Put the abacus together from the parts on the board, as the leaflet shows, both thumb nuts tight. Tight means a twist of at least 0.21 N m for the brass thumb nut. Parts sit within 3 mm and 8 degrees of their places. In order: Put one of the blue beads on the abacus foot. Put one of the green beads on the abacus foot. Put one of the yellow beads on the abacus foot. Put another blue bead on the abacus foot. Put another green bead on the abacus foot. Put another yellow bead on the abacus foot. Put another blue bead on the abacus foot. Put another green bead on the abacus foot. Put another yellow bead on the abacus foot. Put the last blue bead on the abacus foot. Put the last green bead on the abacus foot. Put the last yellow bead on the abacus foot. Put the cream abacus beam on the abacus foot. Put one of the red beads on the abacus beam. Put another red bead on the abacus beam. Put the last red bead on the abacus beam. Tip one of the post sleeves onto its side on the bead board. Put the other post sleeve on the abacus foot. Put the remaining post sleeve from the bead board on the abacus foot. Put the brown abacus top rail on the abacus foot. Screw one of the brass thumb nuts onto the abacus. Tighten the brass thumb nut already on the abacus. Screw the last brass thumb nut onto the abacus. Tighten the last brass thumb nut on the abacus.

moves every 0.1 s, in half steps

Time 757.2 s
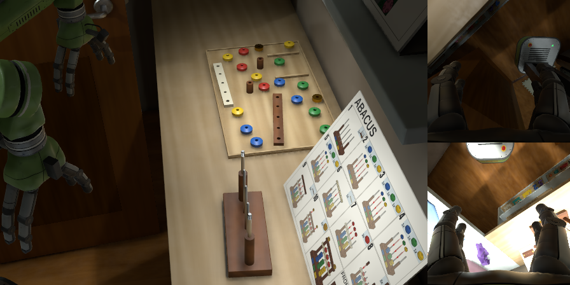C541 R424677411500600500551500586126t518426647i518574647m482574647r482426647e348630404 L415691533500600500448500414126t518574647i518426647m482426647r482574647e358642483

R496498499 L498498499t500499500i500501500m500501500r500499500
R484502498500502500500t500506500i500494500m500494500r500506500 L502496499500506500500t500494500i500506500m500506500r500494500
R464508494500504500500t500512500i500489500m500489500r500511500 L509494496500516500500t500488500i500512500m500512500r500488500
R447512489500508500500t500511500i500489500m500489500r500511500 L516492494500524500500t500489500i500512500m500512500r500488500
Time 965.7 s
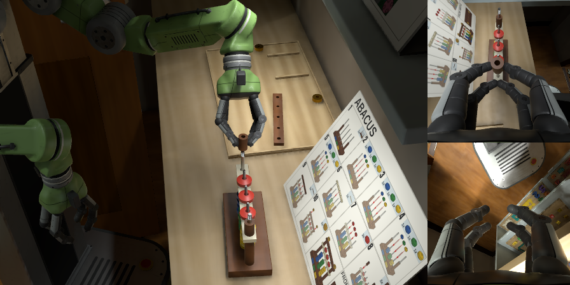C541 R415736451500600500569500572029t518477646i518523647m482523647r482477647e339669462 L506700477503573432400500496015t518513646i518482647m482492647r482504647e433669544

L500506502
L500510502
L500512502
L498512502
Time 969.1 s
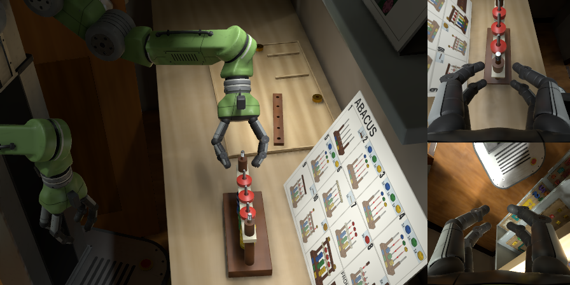C541 R415736451500600500569500572029t518477646i518523647m482523647r482477647e339669462 L506715478503573432400500496047t519531647i518468647m482469647r482531647e432673545

L499436504
L507412521508500499500
L515410543516502501500e529468495
L531450576526504502500e541478494
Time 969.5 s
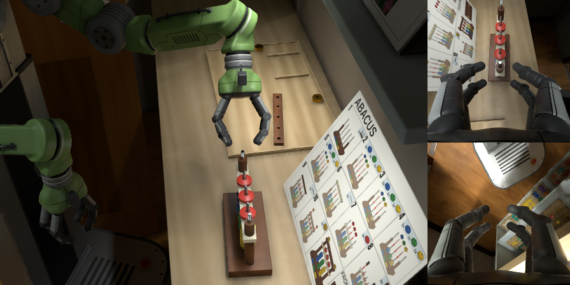C541 R415736451500600500569500572029t518477646i518523647m482523647r482477647e339669462 L508700482503577436400501496047t519531647i518468647m482469647r482531647e434668544

L544504604534506501500e545488499
L550542619536506502500
L550556619538504500500
L546560619538504500500
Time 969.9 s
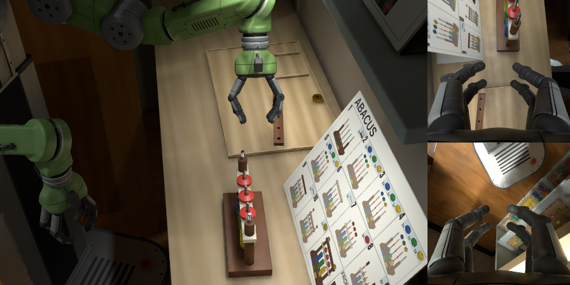C541 R415736451500600500569500572029t518477646i518523647m482523647r482477647e339669462 L517705505500590455400501500047t519531647i518468647m482469647r482531647e443666545

L544562616538504500500
L544560616539504498500
L546562617539504498500
L545562614539504498500
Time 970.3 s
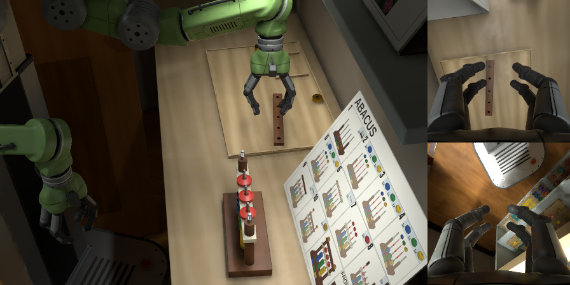C541 R415736451500600500569500572029t518477646i518523647m482523647r482477647e339669462 L526718530499598480400500503047t519531647i518468647m482469647r482531647e451668547

L542564608537504498500
L530566580529504496500
L517564545517502497500
L505542519509502497500
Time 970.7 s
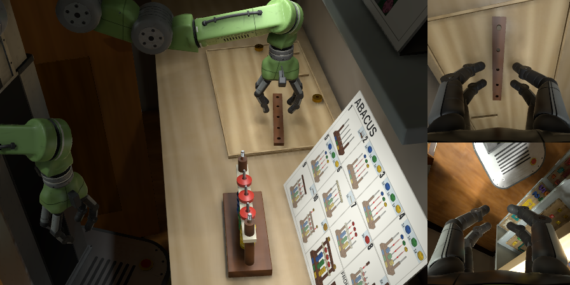C541 R415736451500600500569500572029t518477646i518523647m482523647r482477647e339669462 L533731547499600498400499506047t519531647i518468647m482469647r482531647e456672548

L501516506
hold
L498500500
hold
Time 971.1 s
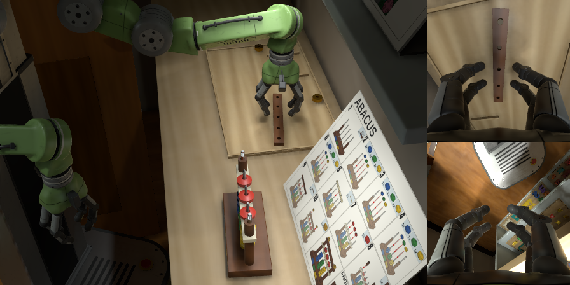C541 R415736451500600500569500572029t518477646i518523647m482523647r482477647e339669462 L533733548500600500400500506047t519531647i518468647m482469647r482531647e456673548

hold
L498516500t500497500i500504500m500503500r500496500
L498532500t500491500i500509500m500509500r500491500
L498538500t500488500i500513500m500513500r500487500
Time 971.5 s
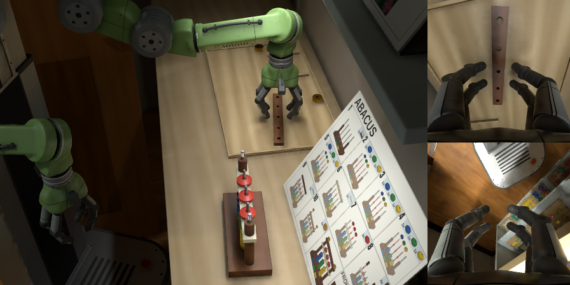C541 R415736451500600500569500572029t518477646i518523647m482523647r482477647e339669462 L533737548500600500400500506040t519527647i518472647m482472647r482528647e456674548

L500532500t500498499i500503499m500503499r500497499
L500520500t500495499i500509498m500508498r500491498
Lt500496500i500505500m500504500r500496500
Lt500497499i500504499m500504499r500495499
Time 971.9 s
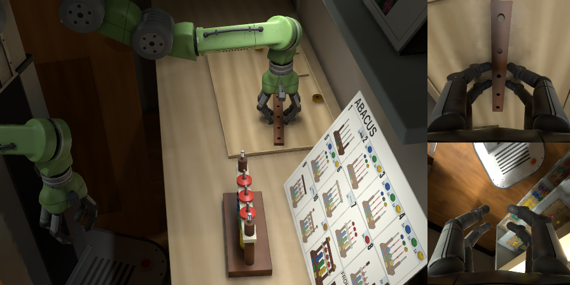C541 R415736451500600500569500572029t518477646i518523647m482523647r482477647e339669462 L534741548500600500400500506024t519520646i518480646m482480646r482520646e457675548

Lt500497499i500505498m500506498r500494498
hold
hold
Li500504499m500505499
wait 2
L496500499
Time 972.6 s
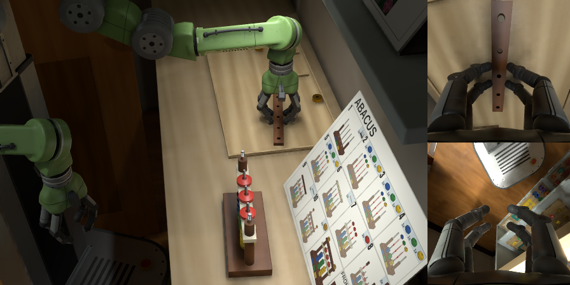C541 R415736451500600500569500572029t518477646i518523647m482523647r482477647e339669462 L533741548500600500400500506023t518520646i518481646m482481646r482520646e457675548

L495476491
L492446476500498500500
L485424443
L473420413500496500500
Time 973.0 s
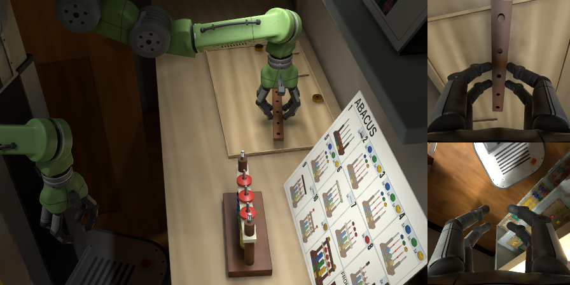C541 R415736451500600500569500572029t518477646i518523647m482523647r482477647e339669462 L532732542501600500400501505023t519520646i518481646m482481646r482520646e455673547

L470418394
L469420390500496502500
L469424388500496502500e499464465
Re500500500 L470426386500496502500e502462462
